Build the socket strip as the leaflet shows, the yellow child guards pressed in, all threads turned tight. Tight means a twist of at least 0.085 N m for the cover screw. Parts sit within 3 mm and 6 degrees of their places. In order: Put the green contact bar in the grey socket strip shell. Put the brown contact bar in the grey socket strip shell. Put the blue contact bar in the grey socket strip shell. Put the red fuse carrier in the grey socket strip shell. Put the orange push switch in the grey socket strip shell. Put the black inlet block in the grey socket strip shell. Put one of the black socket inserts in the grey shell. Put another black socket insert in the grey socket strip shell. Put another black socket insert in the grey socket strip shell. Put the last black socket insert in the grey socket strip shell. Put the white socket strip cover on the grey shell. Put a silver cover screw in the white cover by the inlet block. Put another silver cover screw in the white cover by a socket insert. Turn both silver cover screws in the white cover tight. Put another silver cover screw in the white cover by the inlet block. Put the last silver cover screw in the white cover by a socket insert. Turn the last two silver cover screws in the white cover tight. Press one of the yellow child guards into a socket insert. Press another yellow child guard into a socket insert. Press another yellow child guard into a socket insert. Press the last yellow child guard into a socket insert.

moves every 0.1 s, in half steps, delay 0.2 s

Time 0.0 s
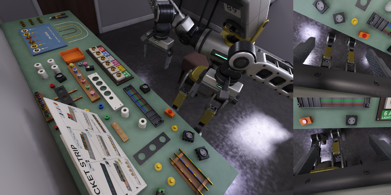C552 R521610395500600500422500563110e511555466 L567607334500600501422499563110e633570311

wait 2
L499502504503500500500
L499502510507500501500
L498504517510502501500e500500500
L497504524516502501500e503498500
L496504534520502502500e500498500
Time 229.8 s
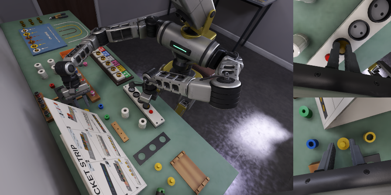C552 R434662358522593470419500441030e445612443 L514662366499600501540500592012e565578324

hold
L501498501501500499510
hold
hold
hold
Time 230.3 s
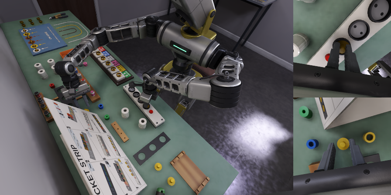C552 R434662358522593470419500441030e446612443 L514662367499600501540499592022e565578324

L500490497
L503472494
L509458473500500500508
L518458440
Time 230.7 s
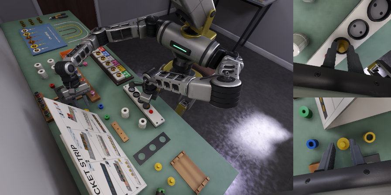C552 R434662358522593470419500441030e446612443 L514660366499600502540499592022e566577323

L524468410
L530482394e578498472
L533492386499500499500
L534498384
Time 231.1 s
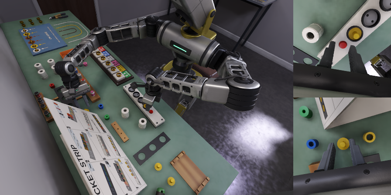C552 R434662358522593470419500441030e446612443 L518653352499600502540499592030e581575318

L534502384
L534502384e558514488
L534500384497500500500e548512493
L534500384e541512494
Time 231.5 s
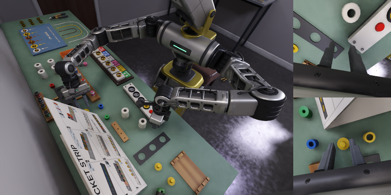C552 R434662357522593470419500441030e446612443 L525652327500600502540499592030e595578314

L534500384
L533500383
L530504389499502499500
L530510397
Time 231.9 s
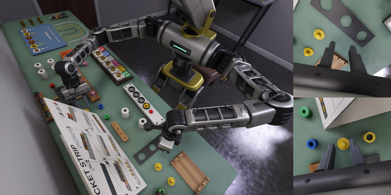C552 R434662358522593470419500441030e446612443 L533652302499600501540499592030e603582312

L525520414e494516497
L517532434
L510540460
L504540481
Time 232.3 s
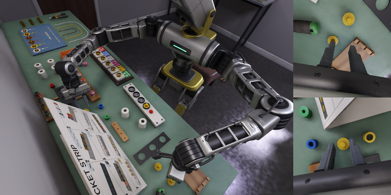C552 R434662358522593470419500441030e446612443 L539655281500600501541499591030e602586311

L501528496
L499512501
L499502501
hold
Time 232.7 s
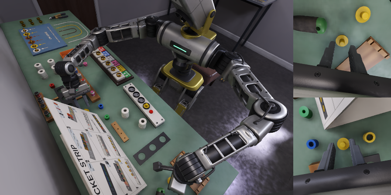C552 R434662357522593470419500441030e446612443 L540662278500600501541499591030e601589311

hold
L503514500
L504528498
L504534498
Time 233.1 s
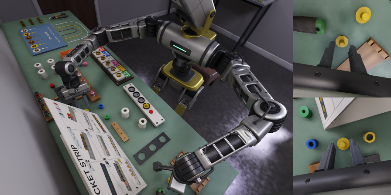C552 R434662358522593470419500441030e446612443 L540663278500600500541500591030e601590311

L501530499
L500518500
hold
hold
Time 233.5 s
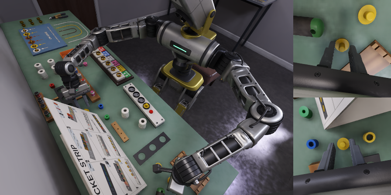C552 R434662358522593470419500441030e446612443 L541670277500600500541500591030e600593311

L500500500500500500470
hold
hold
hold
hold
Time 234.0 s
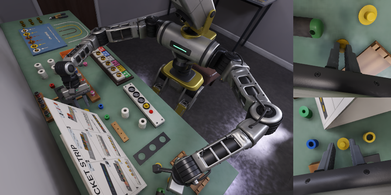C552 R434662358522593470419500441030e446612443 L541670277500600500541500591012e600593311

hold
L500480500
L500456500e507472504
L500430503
L496418513
L485430543
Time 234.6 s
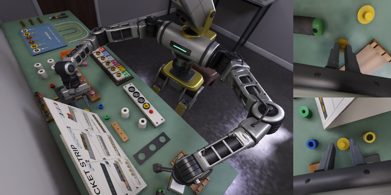C552 R434662357522593470419500441030e446612443 L541663277500600500541500591012e602588311

L473450576
L468474599e502470507
L464488609
L460498613
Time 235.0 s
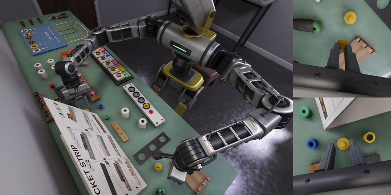C552 R434662358522593470419500441030e446612443 L537650289500600500541500591012e603581312

L460500613
L460500613e461480507
L460500613e452478510
L460502613e445482512
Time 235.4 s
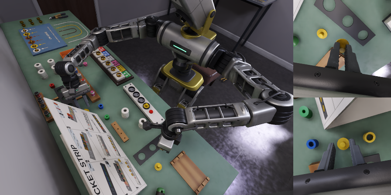C552 R434662358522593470419500441030e446612443 L528649313500600500541500591012e597578314

L462500612e437486515
L462500612e431484521
L462500612e426486527
L462500612e422490531
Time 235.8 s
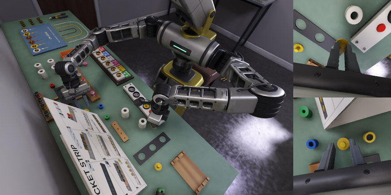C552 R434662357522593470419500441030e446612443 L520649338500600500541500591012e584574317

L462502612e421488538
L464508603
L469512589
L477522569
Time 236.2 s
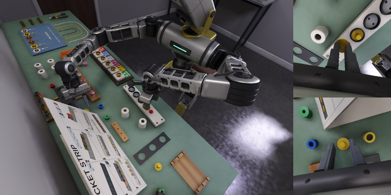C552 R434662357522593470419500441030e446612443 L512650362500600500541500591012e566571325

L483530547
L491534527
L496532513
L497520503
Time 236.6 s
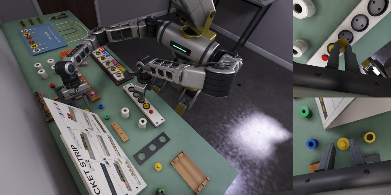C552 R434662358522593470419500441030e446612443 L507655375500600500541500591012e557574331

hold
L500500500
hold
hold
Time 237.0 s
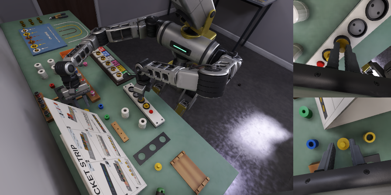C552 R434662358522593470419500441030e446612443 L507658376500600500541500591012e556576331

L500502500
L500506500
L500510500
L500510500
L500512500
L500512500
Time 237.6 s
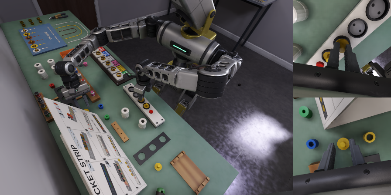C552 R434662358522593470419500441030e446612443 L507660376500600500541500591012e555577331

L500510500e497498503
hold
hold
hold
